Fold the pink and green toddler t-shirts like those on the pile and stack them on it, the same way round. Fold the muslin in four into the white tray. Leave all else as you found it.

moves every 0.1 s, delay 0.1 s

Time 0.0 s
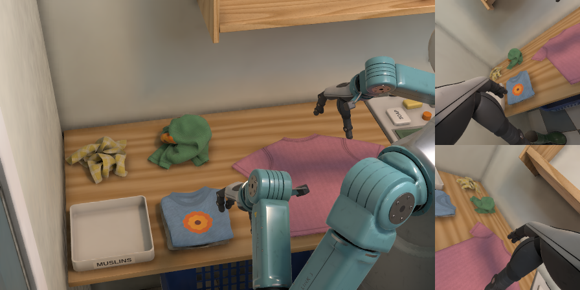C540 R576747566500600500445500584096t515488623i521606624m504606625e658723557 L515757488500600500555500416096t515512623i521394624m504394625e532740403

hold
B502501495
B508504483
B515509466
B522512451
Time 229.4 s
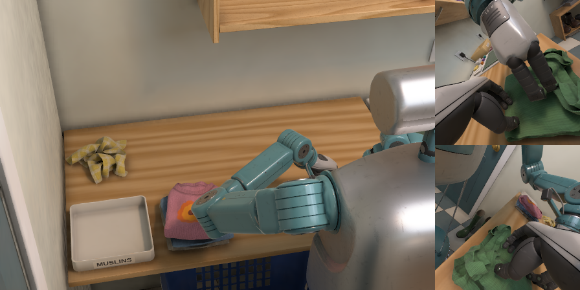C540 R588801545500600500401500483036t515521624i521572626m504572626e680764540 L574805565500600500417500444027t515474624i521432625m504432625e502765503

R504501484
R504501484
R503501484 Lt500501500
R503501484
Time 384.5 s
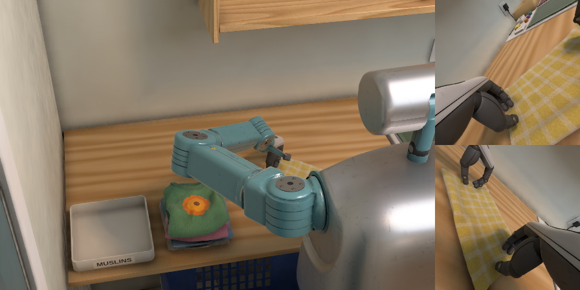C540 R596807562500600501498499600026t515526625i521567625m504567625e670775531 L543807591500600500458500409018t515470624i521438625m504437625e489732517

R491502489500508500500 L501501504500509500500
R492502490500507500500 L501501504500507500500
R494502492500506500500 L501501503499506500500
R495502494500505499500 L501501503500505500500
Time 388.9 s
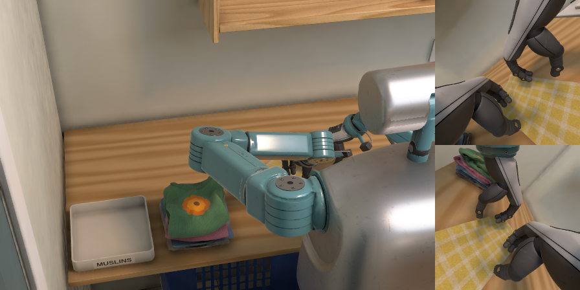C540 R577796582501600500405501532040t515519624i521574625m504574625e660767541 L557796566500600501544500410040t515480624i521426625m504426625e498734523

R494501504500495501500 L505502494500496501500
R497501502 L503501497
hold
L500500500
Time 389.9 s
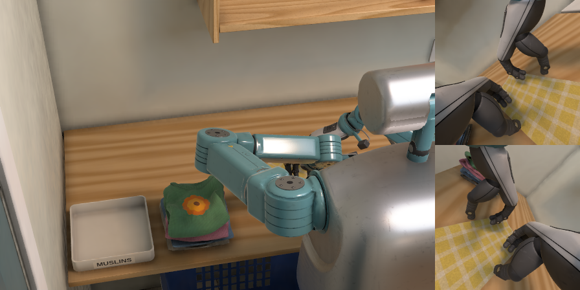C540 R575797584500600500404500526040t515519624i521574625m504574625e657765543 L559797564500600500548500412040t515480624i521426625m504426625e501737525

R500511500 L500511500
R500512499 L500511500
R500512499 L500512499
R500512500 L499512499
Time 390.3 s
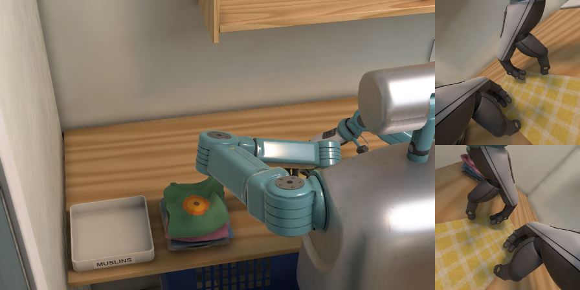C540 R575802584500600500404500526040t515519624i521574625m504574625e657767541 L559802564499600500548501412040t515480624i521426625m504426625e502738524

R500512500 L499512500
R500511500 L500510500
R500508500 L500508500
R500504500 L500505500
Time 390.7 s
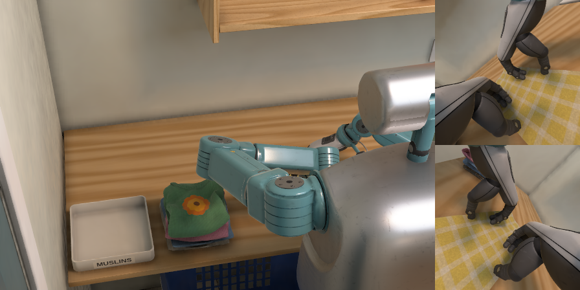C540 R575807584500600500404500526040t515519624i521574625m504574625e657768540 L559807564500600500548500412040t515480624i521426625m504426625e502741524

hold
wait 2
Rt500506500i500495500m500496500 Lt500496500i500505500m500504500
R500502500
Ri500495500m500496500 Lm500504500
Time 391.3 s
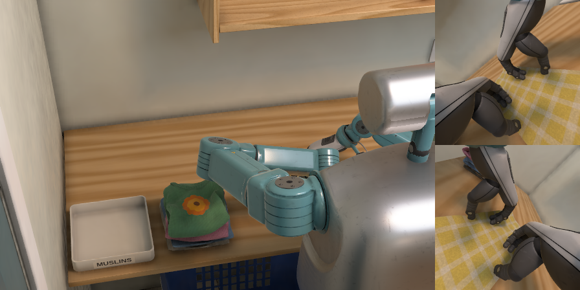C540 R575807584500600500404500526038t515520624i521573625m504573625e657769540 L559807564500600501548501412038t515480624i521427625m504427625e503742523

Rt500505500i500495500m500496500 Lt500497500i500505500m500504500
Ri500495500m500496500 Lt500497500i500505500m500504500
Rt500505500i500494500m500496500 Li500505500m500504501
Rt500505500i500494500m500496501 Lt500497501i500506500m500504501
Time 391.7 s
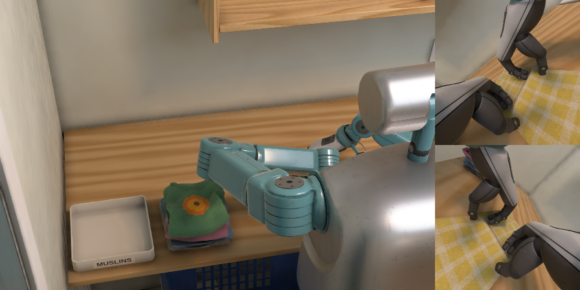C540 R575807584500600500404500526027t515525624i521567626m504568625e657769540 L559807564500600501548501412029t515476624i521432626m504432625e503742523

Rt500505500i500494500m500496501 Lt500497501i500506500m500505500
Rt500505500i500494500m500495500 Lt500496500i500506500m500506500
Rt500505500i500494500m500494500 Lt500494500i500507500m500506500
Rt501506500i500493500m500494500 Lt500494500i500508500m500506500
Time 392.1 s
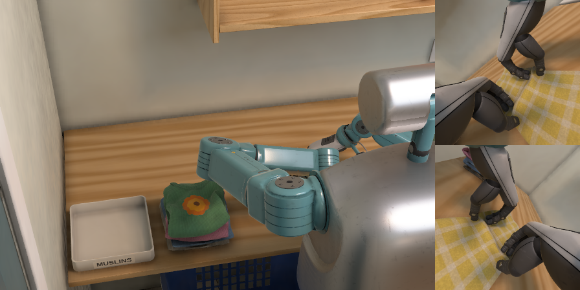C540 R575807584500600500404500526017t515530625i521560626m504563626e657769540 L559807564500600501548501412020t515473625i521437626m504438626e503742523

Rt501506500i500493500m500495500 Lt500494499i500508499m500506499
Rt500506500i500492499m500494500 Lt500494500i500509499m500506500
Rt500507500i500491498m500494500 Lt500494500i500509499m500506500
Rt500507499m500494499 Lt500494500i500508498m500507499
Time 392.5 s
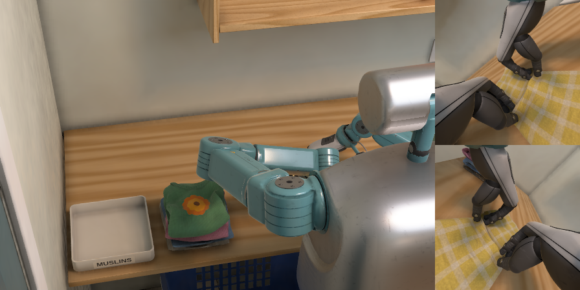C540 R574807584499600500404499526006t515534625i521554627m504556626e657769540 L559807564500600501548501412008t515467625i521444627m504444626e503742523

Rt500503499i499496499m500494499 Lt500491497i499508497m500505497
Rt500506498m500498499 L499504499t501478492i498514494m501509496
Rt501518494i498488495m500495497 Lt503466485i497521490m501513494
Rt503530488i498481492m500492495 L499503498499500500500t503463482i498522488m501514493
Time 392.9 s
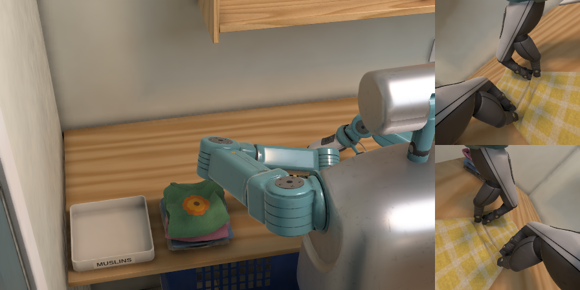C540 R574807583499600500404499526002t515535625i521552626m504551626e657769540 L559807564500600501548501412001t516465625i520452625m504447626e503742524

Rt505538481i497475487m501489493 Lm501513493
Rt505536482 Li497523488
Lt503465483
Rt504536482
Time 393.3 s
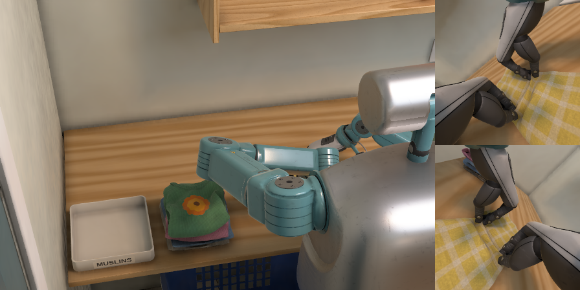C540 R574807584499600500404499526000t516538625i522552626m507551625e657769540 L559807564500600501548501412000t517464625i521450625m504449626e502742523

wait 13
R501500501 L499500499
R501495501 L499495499
R501490501 L499490499
R502486501 L499486499e498490503
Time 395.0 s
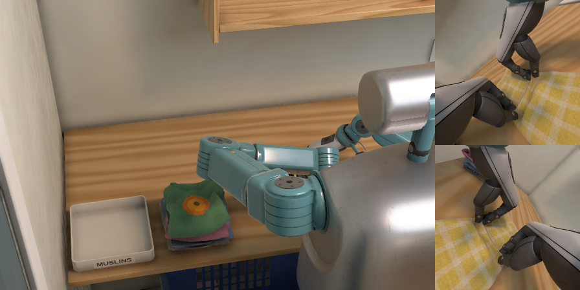C540 R574806583500600499404500526000t516538625i522552626m507552625e657768540 L559806564500600500548500412000t517464625i522451625m505451625e502741524

R501484501 L500485499t503464483
R501484501 L500485500
R501484501 L499485500
R501485501 L500485500
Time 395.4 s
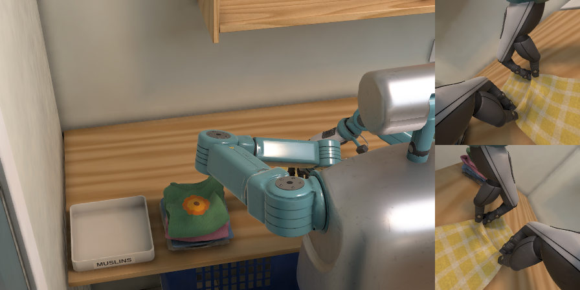C540 R574800583500600500404500526000t516538625i522552626m507552625e657767542 L559800564500600500548500412000t517464625i522451625m505453624e501738525

R501487501 L500488499
R501490501 L500491500
R501494501 L500495500
R501497501
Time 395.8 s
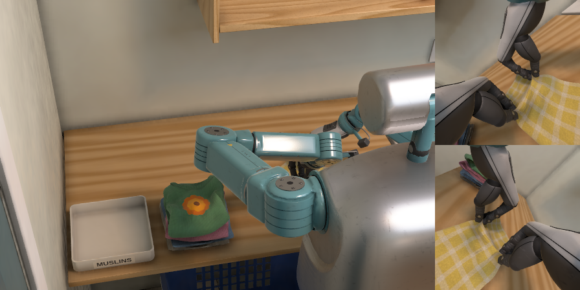C540 R575795583500600500404500526000t516538625i522552626m507552625e657765543 L559795564500600500548500412000t517464625i522450625m505453624e501735525

hold
hold
R501497501 L499497500
R501493501 L499494500
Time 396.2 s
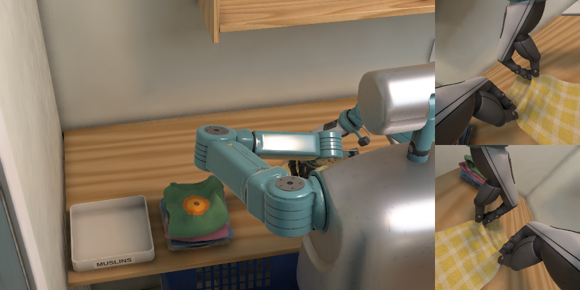C540 R575794583500600500404500526000t516538625i522552626m507552625e657765543 L559794564500600500548500412000t517464625i522450625m505453624e501735525

R501487501501500500500 L500488499
R501482501501500501500 L500482499501500501500
R501476501 L500476500e499485503
R501472501501500501500 L500472500501500501500e499482503
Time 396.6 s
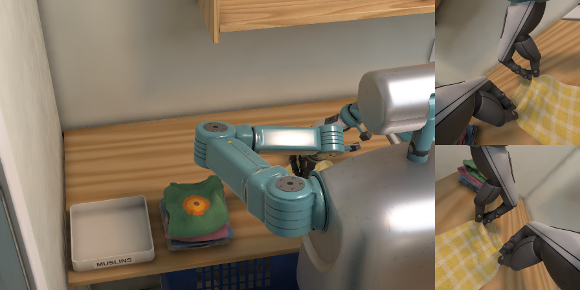C540 R575788583499600500404499526000t516538625i522552626m507552625e657763545 L559788564499600501548501412000t517464625i522450625m505453624e500733525

R501469501501500502500 L500470499502500501500e500483503
R501469500501502502500 L499470499502502501500e497484501
R502469500501505503500 L499470501503505502500e495483500
R504468501501507505500 L498469503504507502500e495481499
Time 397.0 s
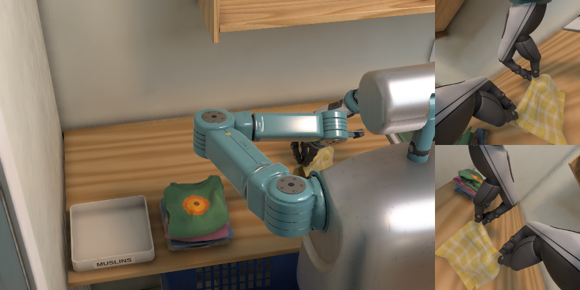C540 R575775583496600502404496528000t516538625i522552626m507552625e657759548 L559775564498600504546505411000t517464625i522450625m505453624e500726526

R505469501502509505500 L498470505505509502500
R506470501502510505500 L497471506505510502500
R505473500502510505500 L496473506505510502500
R504476500502510504500 L497476506504510502500
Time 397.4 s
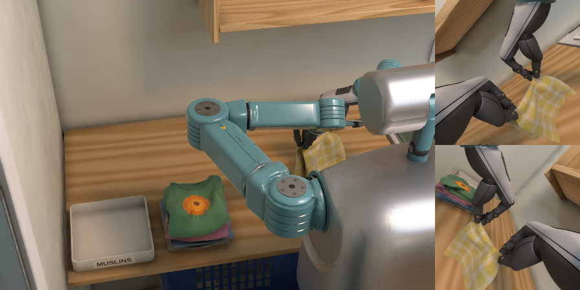C540 R576762584488599505409487540000t516538625i522552626m508552625e659757549 L558762566496599512534512407000t517464625i522450625m505454623e497718525

R504479500502510503500 L497479507504510501500
R504480500502510503500 L497481507504511500500
R504482499502511503500 L496483507504511500500
R503483499502511503500 L496483507504511501500e487489489
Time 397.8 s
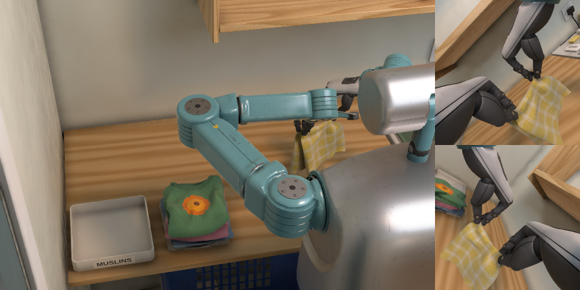C540 R578753584485598510417482553000t516538625i522552626m508552625e659756550 L557753569497598518519518404000t517464625i522450625m505454623e492713522

R503484499502511503500 L497483508503511501500
R502483499502511503500 L497484508503511501500
R502483499502511502500 L496483508504511500500
R501483499503510502500 L496483508504511499500
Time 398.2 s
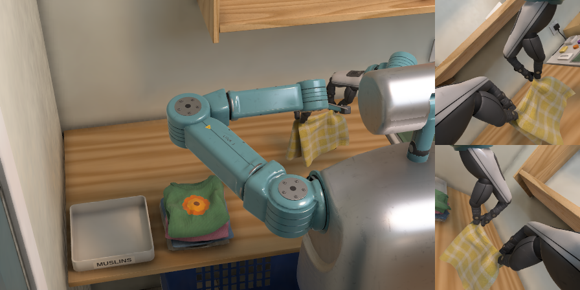C540 R579746583482597516428476565000t516538625i522552626m508552625e658754551 L556746573499597523503523403000t517464625i522450625m505454623e487710518

R501483499503510502500 L496482509504511499500
R501483500503511502500 L497483509504510500500
R501484500502510502500 L497485508503509500500
R500487499502507502500 L497487507502508500500
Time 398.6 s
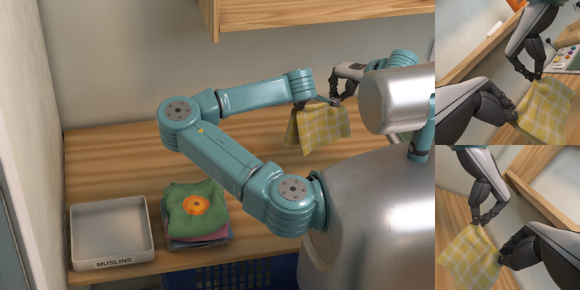C540 R579739583482596523440471575000t516538625i522552626m508552625e655751553 L555739576503596529489529405000t517464625i522450625m505455623e482708513

R500491499502505501500 L498491505502506499500
R500495500501503500500 L499495503
L499498502501501500500
hold
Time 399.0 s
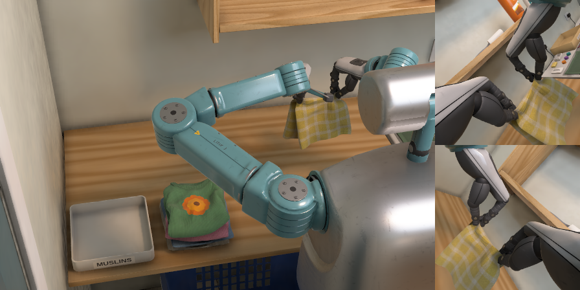C540 R579735583482595526445469578000t516538625i522552626m508552625e652749554 L554735578506595530482531407000t517464625i522450625m505455623e480708511

hold
hold
hold
hold
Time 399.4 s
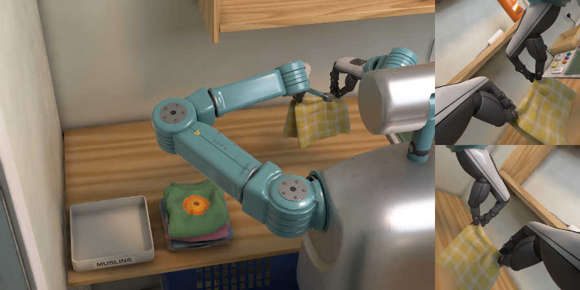C540 R579735583482595526445469578000t516538625i522552626m508552625e652749554 L554735578506595531482531407000t517464625i522450625m505455623e480708511

hold
hold
hold
hold
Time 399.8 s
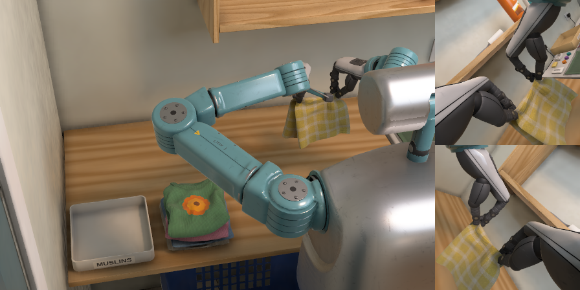C540 R579735583482595526445469578000t516538625i522552626m508552625e652749554 L554735578506595531482531407000t517464625i522450625m505455623e480708511

hold
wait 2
B500500501
B502501507
B504503518
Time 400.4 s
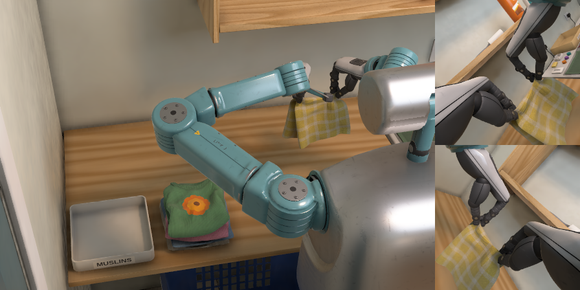C540 R579735583482595525445469578000t516538625i522552626m508552625e652749554 L554735578506595531482531407000t517464625i522450625m505455623e480708511

B506505531
R499500500 B508506543
B511508554
B513509562
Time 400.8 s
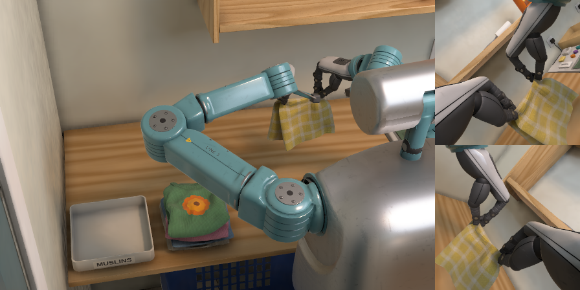C540 R565735583480595524438469573000t516538625i522552626m508552625e641749560 L541735576503595531490531405000t517464625i522450625m505455623e474708502

B513510568
B514511572
B514511574
B514511573
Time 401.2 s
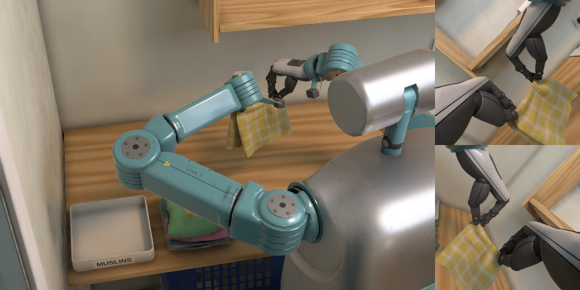C540 R535735578476595519425469558000t516538625i522552626m508552625e613749571 L513735566496595531510531406000t517464625i522450625m505455623e462708480

B513510570
B512509564
B511508556
Lm500502499 B509507547
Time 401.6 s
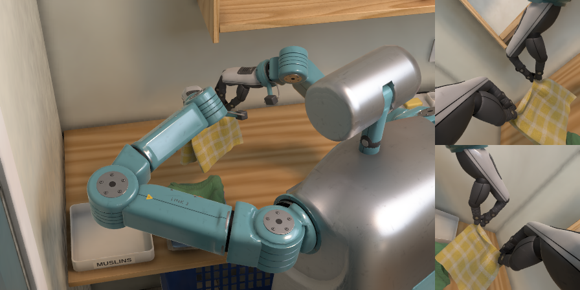C540 R504735567472595514414469541000t516538625i522552626m508552625e583749577 L485735550490595530530531410000t516460624i522449626m505459620e454708455

B507505536
B505503523
B502501510
hold
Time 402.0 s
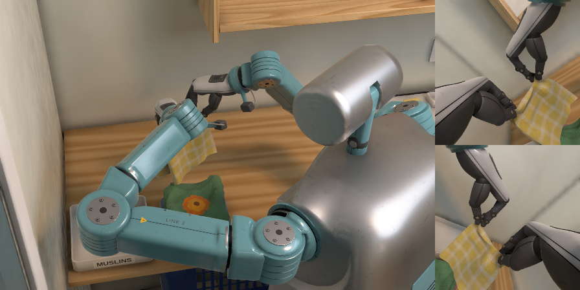C540 R489735558471595510410469531000t516538625i522552626m508552625e566749577 L472735539487595528540531414000t516460624i522449626m505459620e453708441

hold
hold
hold
R500500500
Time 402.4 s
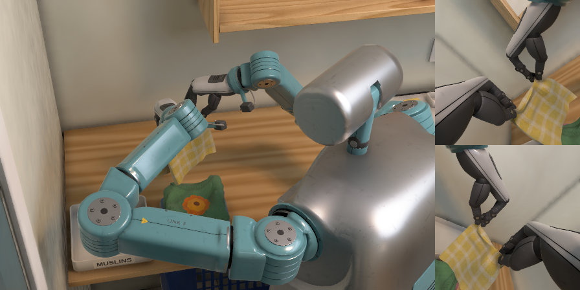C540 R490735557471595510410469530000t516538625i522552626m508552625e566749577 L473735539486595528541531414000t516460624i522449626m505459620e453708440

hold
hold
R498500501 L497500501
R495500501499501501500 L494500502
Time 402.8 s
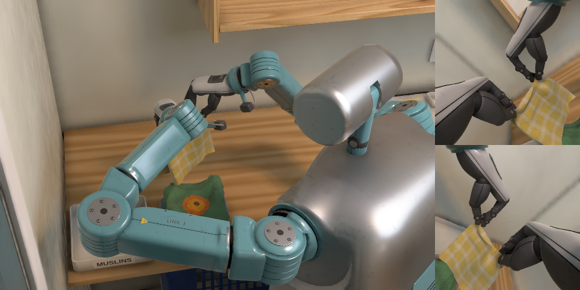C540 R489735557471595510410469530000t516538625i522552626m508552625e566749577 L472735539486595528541531414000t516460624i522449626m505459620e453708440

R491500502498502502500e500497502 L488501504501501500500
R486501504497503503500e502493505 L482501505502501501500
R482501505497504504500e499496502 L477501507502501501500
R479502505496504505500e496500497 L473501509502501501500
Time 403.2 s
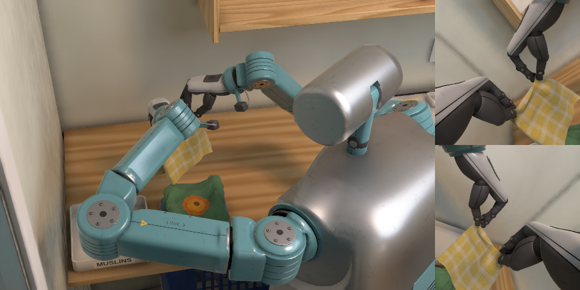C540 R486735558469595509412468534000t516538625i522552626m508552625e566747577 L468736540486595529540532414000t516460624i522449626m505459620e453709439

R478503505496505506500e496499498 L471503509502501501500
R478503505496505506500e498496500 L471503509503501501500
R478503505495505505500e496497498 L472503509503502501500
R477504504495505505500 L472503509
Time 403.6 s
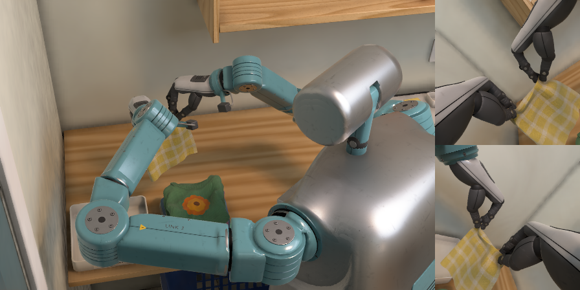C540 R476736560462592506417463542000t516538625i522552626m508552625e564746577 L456736544486594532538535415000t516460624i522449626m505459620e452711438

R477505504496505506500 L472505509502501501500
R478505504496504506500 L473505509503501501500
R478505504496505506500 L473505509503501501500
R478505504496505505500 L473505509503500501500
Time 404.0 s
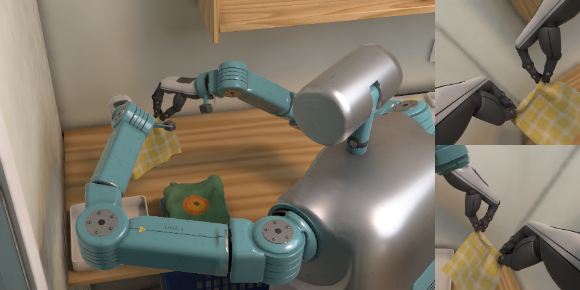C540 R466738562456590502423461550000t516538625i522552626m508552625e561747574 L445738548486592536536539415000t516460624i522449626m505459620e452714438

R476507503497505505500 L472507510502499501500i496526487
R474508503498506506500 L470508510502498502500
R472510502498506506500 L468510510502497502500m500502499e501503510
R472512501498506505500 L468511510502496501500
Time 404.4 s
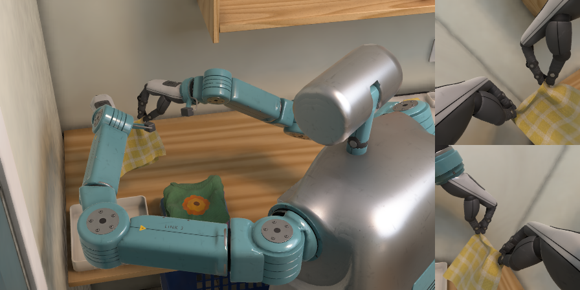C540 R456741563449586502430458558000t516538625i522552626m508552625e557748568 L432741552484591538536542416000t516460624i522450626m505459620e452716441

R474513501498506505500e489496489 L470512510502496501500
R476514502498506505500e491492493 L473515509502497501500
R481515502499506505500e494494496 L478516508502497501500t504468483
R486518502499506505500e496498497 L484518507502497501500
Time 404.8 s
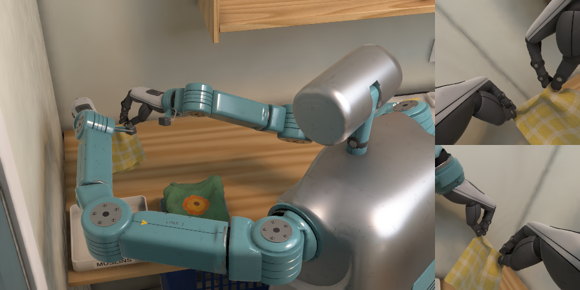C540 R444746564444583504438455565000t516538625i522552626m508552625e552747563 L420746557481590540539544419000t516460624i522450626m504459620e453718447

R492520503499505505500e501501500 L490520506503497502500
R497521503500503504500e504503503 L495522504503498502500
R500523502501501503500e505506502 L499522503
R500522501 L499521502502500501500
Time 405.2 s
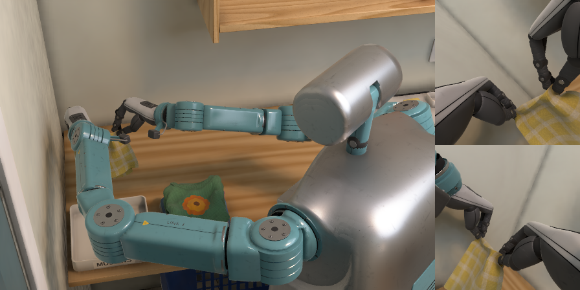C540 R440754565439579507446452569000t516538625i522552626m508552625e551746563 L415754559478588542541548422000t516460624i522450626m504459620e454723450

R500516501501500501500 L499516501
R501511501 L500510500501500501500
R501505500 L500504500
hold
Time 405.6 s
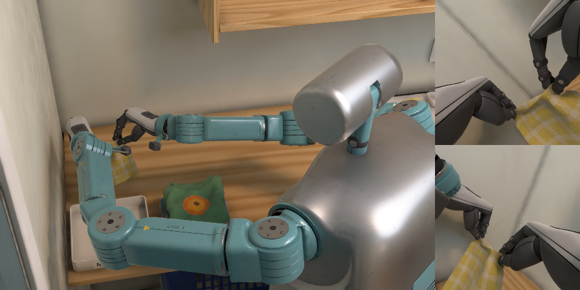C540 R439761565438578509447450569000t516538625i522552626m508552625e553749562 L415761560477587544541550423000t516460624i522450626m504459620e455728450

hold
hold
hold
hold
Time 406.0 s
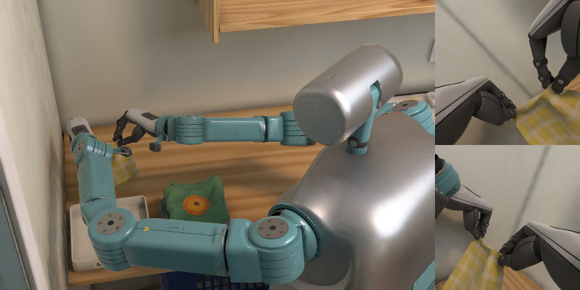C540 R440762565438578509447450569000t516538625i522552626m508552625e553750562 L415762560477587544540550423000t516460624i522450626m504459620e455728450

hold
hold
hold
hold
